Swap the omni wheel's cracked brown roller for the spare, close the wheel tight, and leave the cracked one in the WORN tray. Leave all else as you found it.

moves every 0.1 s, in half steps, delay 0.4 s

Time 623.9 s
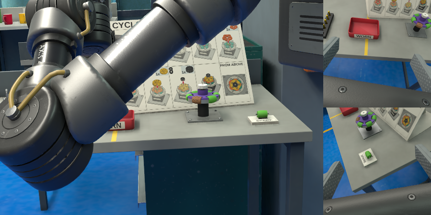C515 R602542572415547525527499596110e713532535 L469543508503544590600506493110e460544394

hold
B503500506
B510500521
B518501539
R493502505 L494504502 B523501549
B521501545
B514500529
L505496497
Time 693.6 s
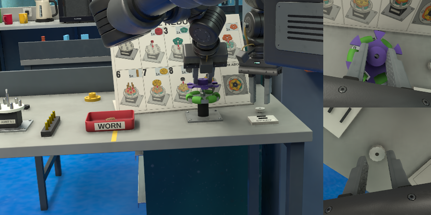C515 R563588589500600500415500552030e612481590 L523570585498575566600500504028e477518497

L500512497
L500512500
L500510500
L500510500
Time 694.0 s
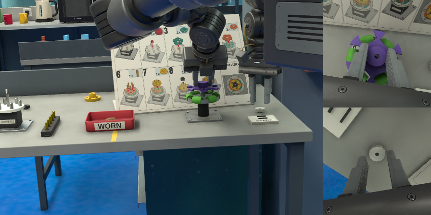C515 R563588589500600500415500552030e612481590 L523572585498575566600500503028e477519496

L500510500
L500512500
L500510500
L500508500
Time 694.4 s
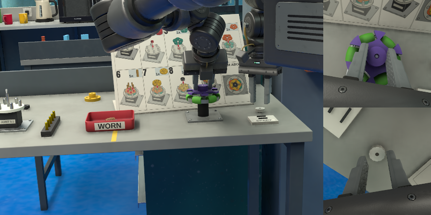C515 R563588589500600500415500552030e612481590 L523574585498575566600500504028e478520496

hold
hold
hold
hold
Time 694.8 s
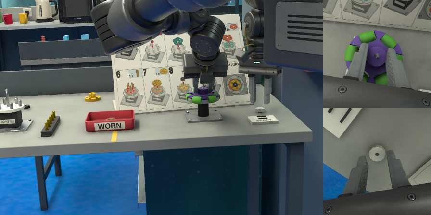C515 R563588589500600500415500552030e612481590 L523576585498575566600500504028e478521496

R500512500500500500508 L502502499500500500510
R500524500
R500534500 L500502500
R500534500
R500522500
hold
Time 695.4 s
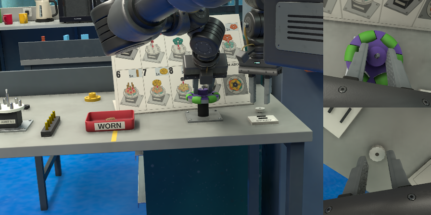C515 R563589589500600500415500552038e612483590 L523576585498575566600500504028e478521495

hold
hold
R500500500500500500479
hold
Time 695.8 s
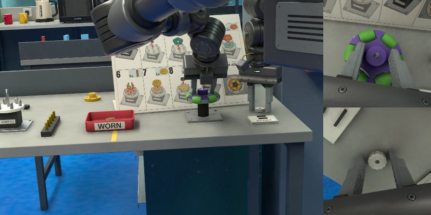C515 R563594589500600500415500552038e611486590 L523576585498575566600500504038e478521495

hold
hold
hold
hold
hold
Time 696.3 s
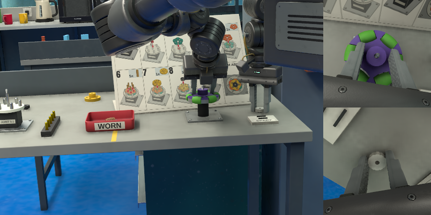C515 R563594589500600500415500552026e611486590 L523577585498575566600500504038e478521495

hold
R500482500500490500500 L500478500
R497460500500482500500 L496452498500498500500
R487436499500476500500 L480426497501492502500
R474424494500476500500 L457420491500486500500
R451418490500476500500 L424432485500480500500
R429422486499478498500 L396450480500480500500
R408432484499478498500 L379470478500480500500
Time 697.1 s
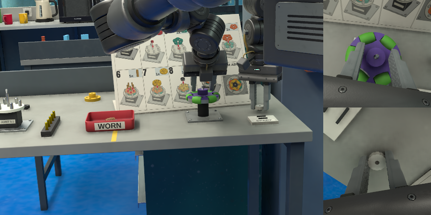C515 R563590589500600500411500546025e612481590 L522571585497575566600500504038e477518496

R397444482500476500500 L373480477500480500500
R394458482500476500500 L373488477500478500500
R394472482500476500500 L378492476500478500500
R407488482500478500500 L389498478500480500500
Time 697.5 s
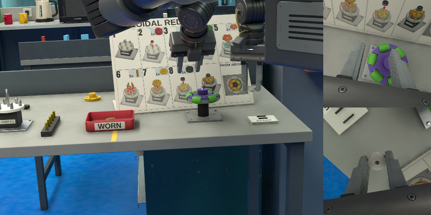C515 R553575588500600500405500532025e603471586 L507559582489575565599500516038e469511492

R419500486501478502500 L399500481498482501500
R444512490501484502500 L421502485498488501500
R465518495 L444502490500494500500
R486514500 L471502494
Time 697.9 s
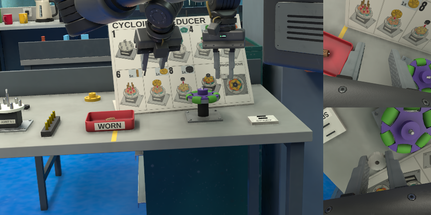C515 R533568584500600499401500516025e586469577 L484557578481575563595500530038e459509483

L489500498
hold
R502500499
hold
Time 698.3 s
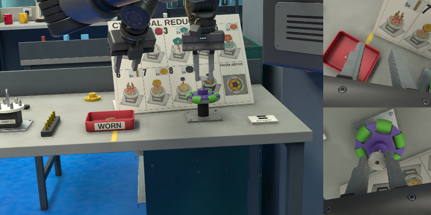C515 R523570582500600500400500507025e578472573 L469557575476575561593500536038e455509478

hold
hold
hold
R500502500
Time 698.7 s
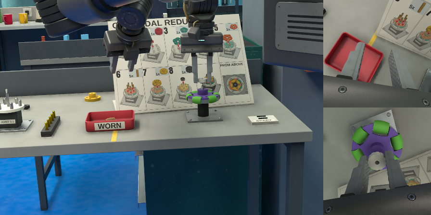C515 R523570582500600500400500507025e578472573 L469557575476575561593500536038e455509478

R500506500
R500510500
R500512500
R500510500
R500510500
R500510500
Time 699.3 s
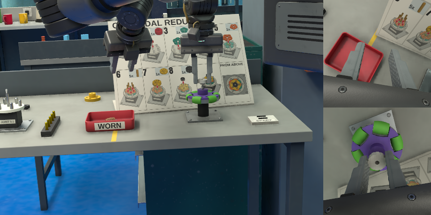C515 R523571582500600500400500507025e578473573 L469557575476575561593500536038e455509478

hold
hold
R500500500
hold
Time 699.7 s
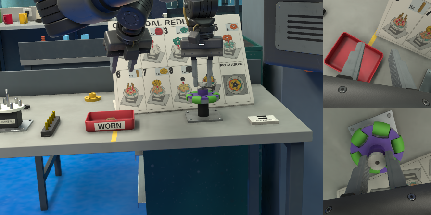C515 R523573582500600500400500507025e578475573 L469557575476575561593500536038e455509478

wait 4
R500500500500546500500
R500500500500590500500
R500500500500620500500
R500500500500624500500
R500500500500624500500
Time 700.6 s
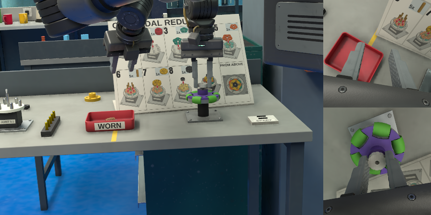C515 R523573582500600500400500508025e578475573 L469557575476575561593500536038e455509478

R500500500500622500500
R500500500500622500500e501516502
R500500500500624500500
R500500500500622500500e500500500
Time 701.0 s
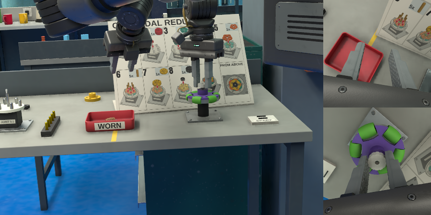C515 R523573582500600500433500575025e579481575 L469557575476575561593500536038e455509478

R500500500500624500500e500494500
R502500499500624500500
R502500499500624500500e501498502
R502500499500622500500e501496502
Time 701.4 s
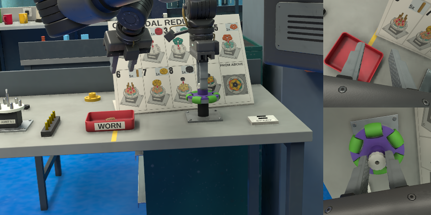C515 R523573583500600500507500600025e580484575 L469557575476575561593500536038e455509478

R502500499500622500500
R500500500500622500500e500502500
R500500500500624500500e499496498
R499500498500624500500
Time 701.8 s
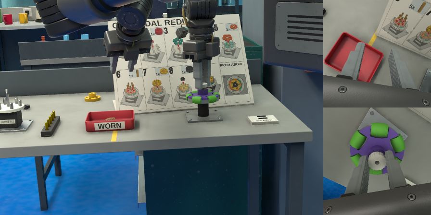C515 R523573583500600500577500564025e580483575 L469557575476575561593500536038e455508478

R499500498500622500500e500500500
R500500500500622500500e499498498
R500500500500622500500e499498498
R500500500500624500500e499498498
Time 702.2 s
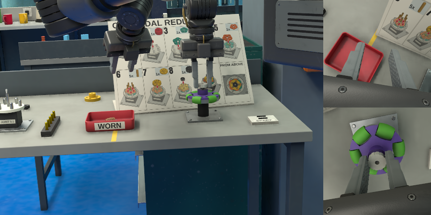C515 R523574583500600500599500488025e580483575 L469557575476575561593500536038e455509478

R500500500500624500500e501500502
R500500500500624500500e499498498
R500500500500624500500e499500498
R500500500500624500500
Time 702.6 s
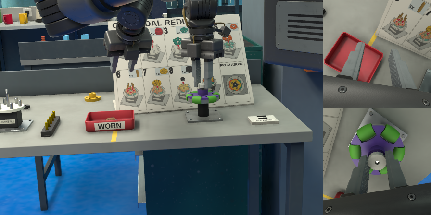C515 R523574583500600500560500420025e580483575 L469557575476575561593500536038e455509478

R500500500500624500500e501502502
R500500500500624500500
R500500500500618500500
R500500500500578500500
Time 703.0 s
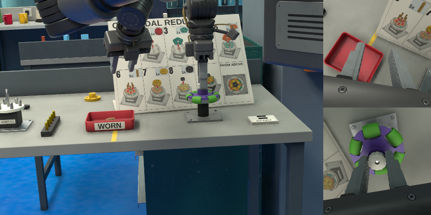C515 R523574582500600500484500401025e580483575 L469557575476575561593500536038e455509478

R500500500500536500500
hold
hold
R500500500500500500510
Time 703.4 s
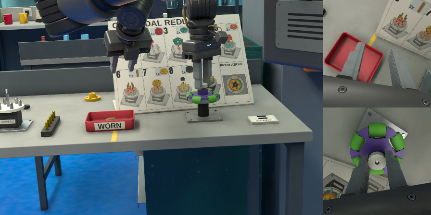C515 R523574582500600500419500441025e580486576 L469557575476575561593500536038e455509478

R500500500500500500508
hold
hold
R500498500500492500500
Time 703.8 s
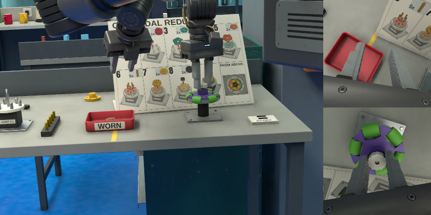C515 R523574582500600500415500447025e580486576 L469557575476575561593500536038e455509478

R500498500500456500500e499480498
R500500500500414500500
R502500499500384500500
R500498500500376500500
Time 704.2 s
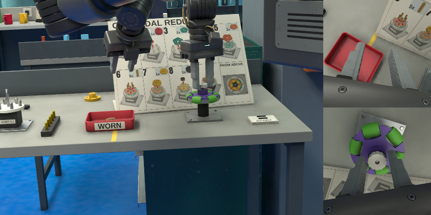C515 R523574583500600500415500447033e580486576 L469557575476575561593500536038e455509478

R502500499500376500500
R500500500500378500500e490468490
R500500500500378500500
R500498500500376500500
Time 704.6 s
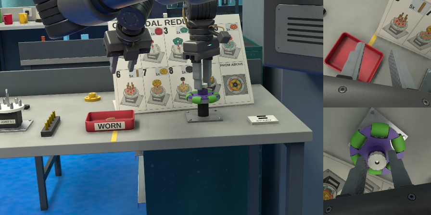C515 R523574582500600500456500410033e579481575 L469557575476575561593500536038e455509478

R502500499500378500500e497486495
R500498500500378500500e499496498
R500500500500378500500
R500500500500376500500e499496498
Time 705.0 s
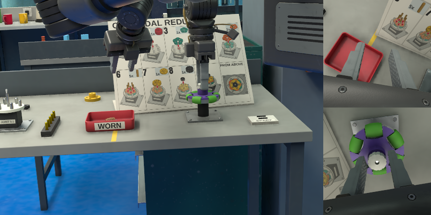C515 R523574583500600500534500406033e578476573 L469557575476575561593500536038e455509478

R502500499500376500500e500498500
R500500500500376500500e501504502
R500500500500376500500e500502500
R500500500500376500500e500502500
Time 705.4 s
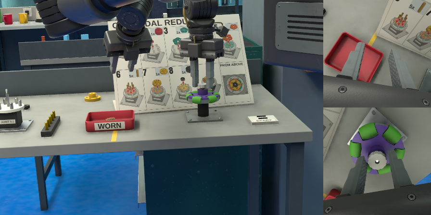C515 R523574583500600500591500459033e577474572 L469557575476575561593500536038e455509478

R500498500500378500500e500500500
R500498500500378500500e500500500
R500500500500378500500e500500500
R502500499500378500500e504498502
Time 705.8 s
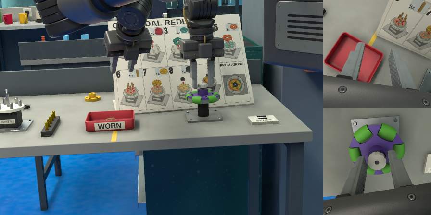C515 R523574583500600500592500539033e577475572 L469557575476575561593500536038e455509478

R500500500500376500500e500498500
R500500500500376500500e499496498
R500500500500376500500e499496498
R500500500500376500500e500500500
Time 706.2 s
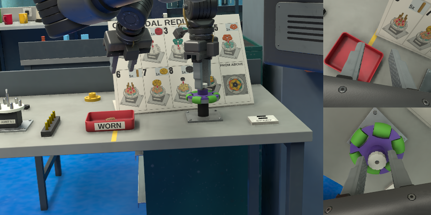C515 R523574583500600500536500593033e577475572 L469557575476575561593500536038e455509478

R500498500500378500500e501502502
R500500500500378500500
R500500500499376498500e495488493
R500498500499384498500
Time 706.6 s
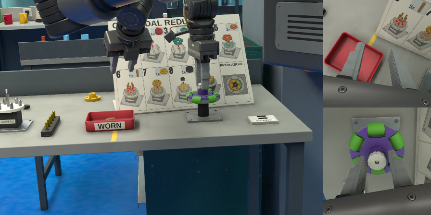C515 R523574582500600500457500590033e577474572 L469557575476575561593500536038e455509478

R500498500500422500500
R502500499500464500500
R502500499
hold
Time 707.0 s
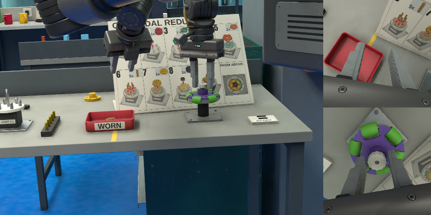C515 R523574583500600500405500532033e576473571 L469557575476575561593500536038e455509478

hold
R500500500500500500483
hold
hold
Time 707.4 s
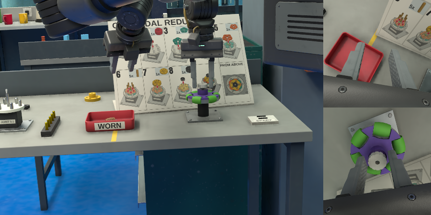C515 R523573583500600500400500507033e576471571 L469557575476575561593500536038e455509478

hold
R502500499500524500500
R500500500500568500500
R500500500500604500500
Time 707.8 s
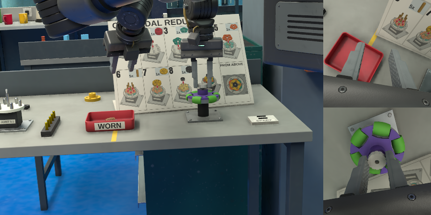C515 R523573583500600500400500508025e576471571 L469557575476575561593500536038e455509478

R500500500501620502500
R500500500501622502500
R500500500500622500500
R500500500501624502500
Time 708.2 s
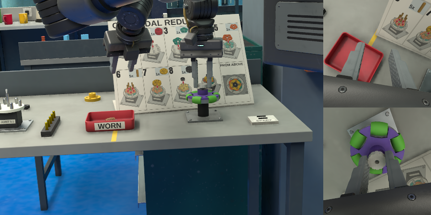C515 R523573583501600500406501533025e577474572 L469557575476575561593500536038e455509478

R500500500501624502500
R500500500501624502500
R500500500501624502500e506514505
R500500500500624500500e500502500
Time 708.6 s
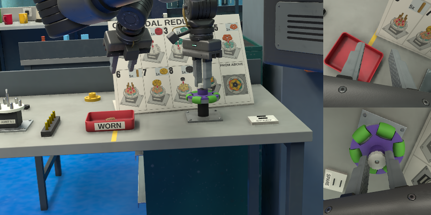C515 R523573583501600500458501591025e579480574 L469557575476575561593500536038e455509478

R500500500500622500500e499498498
R500500500502624499500e501498502
R500500500502624499500e501502502
R500500500502624499500e501500502
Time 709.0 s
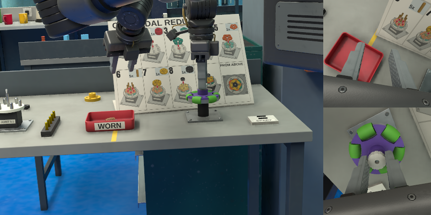C515 R523573582500600500537500593025e580483575 L469557575476575561593500536038e455509478

R500500500502624499500e498502501
R500500500502624499500e496498498
R500500500500624500500e499498498
R500500500500624500500e499496498
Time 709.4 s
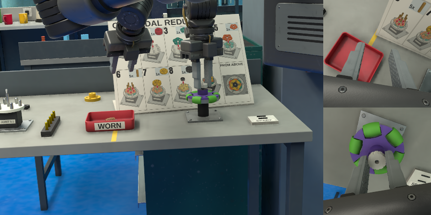C515 R523574582500600500593500538025e580483575 L469557575476575561593500536038e455509478

R500500500500624500500
R500500500500624500500e500500500
R500500500500624500500e499498498
R500500500500622500500e496496498
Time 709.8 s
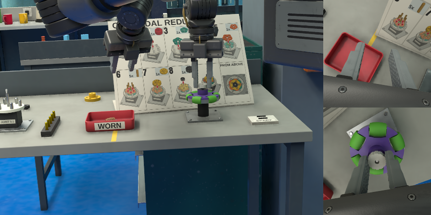C515 R523574582500600500591500459025e580483575 L469558575476575561593500536038e455510478

R502500499500624500500e500500500
R502500499500624500500e501500502
R502500499500624500500e500502500
R502500499500624500500
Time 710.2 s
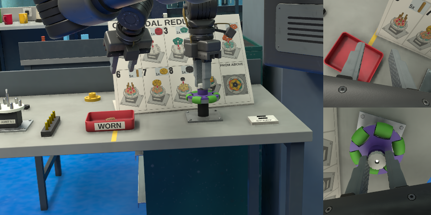C515 R523574582500600500534500406025e580483575 L469557575476575561593500536038e455510478

R502500499500622500500e500506500
R502500499500600500500
R502500499500556500500
hold
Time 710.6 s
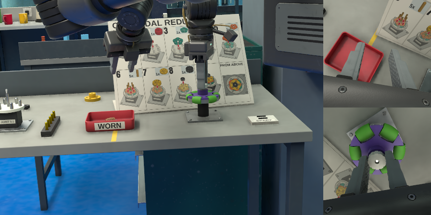C515 R523574583500600500455500411025e580484575 L469557575476575561593500536038e455509478

hold
hold
R502500499500500500510
R502500499500500500508
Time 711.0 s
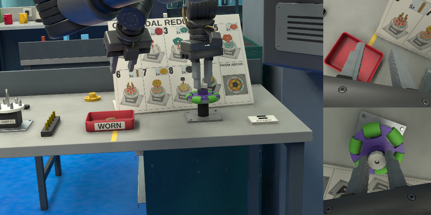C515 R523574583500600500415500447025e580485576 L469557575476575561593500536038e455509478

hold
R500500500
R500500500500476500500e499488498
R500500500500432500500
R500498500500396500500
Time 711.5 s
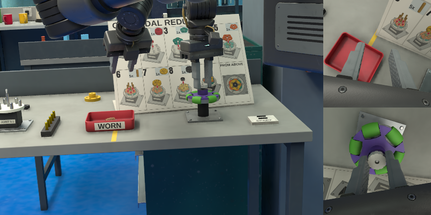C515 R523574582500600500415500448033e580485576 L469557575476575561593500536038e455509478

R500498500500380500500
R500498500500378500500e491470491
R499500498500376500500
R499500498500376500500
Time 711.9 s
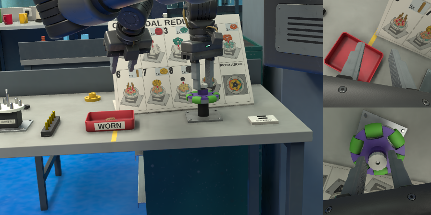C515 R523574583500600500432500427033e580482575 L469557575476575561593500536038e455510478

R500500500500376500500
R500498500500378500500e497486495
R500498500500378500500e499496498
R502500499500378500500e500500500
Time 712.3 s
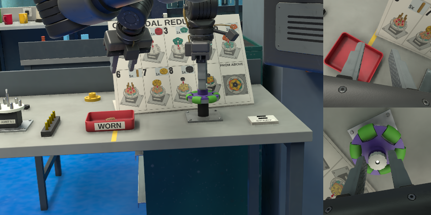C515 R523574582500600500505500400033e578477573 L469557575476575561593500536038e455509478

R501500502500378500500e500500500
R500500500500378500500
R500500500500378500500e495498496
R499500498500376500500e500502500
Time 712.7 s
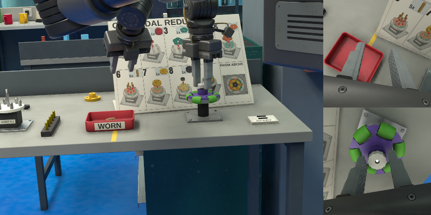C515 R523574582500600500576500435033e578475573 L469557575476575561593500536038e455509478

R500500500500378500500e502508503
R500500500500378500500e500502500
R500500500500378500500e500500500
R502500499500376500500e500500500
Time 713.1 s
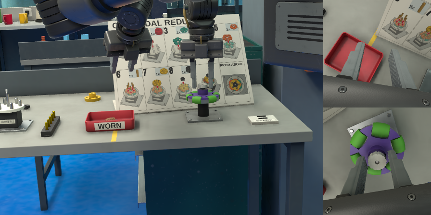C515 R523574582500600500600500509033e577475572 L469557575476575561593500536038e455509478

R502498499500376500500e501502502
R500500500500378500500
R500500500500376500500e500500500
R500500500500376500500e499496498
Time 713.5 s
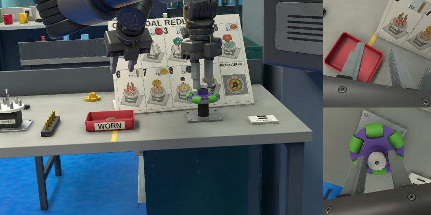C515 R523574583500600500562500578033e577475572 L469557575476575561593500536038e455509478

R500498500500376500500e500500500
R500498500500376500500e500498500
R500500500500376500500e501504502
R501500502500378500500
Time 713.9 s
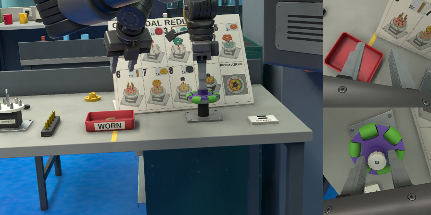C515 R523574582500600500487500599033e577475572 L469557575476575561593500536038e455509478

R500500500500376500500
R500498500500400500500
R502498499499442498500
R502500499
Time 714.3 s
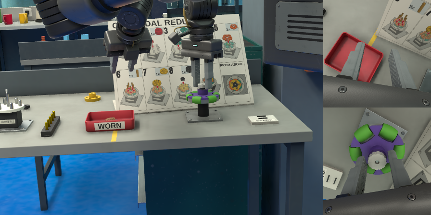C515 R523574583500600500419500559033e577474572 L469557575476575561593500536038e455509478

hold
hold
R500500500500502500483
hold
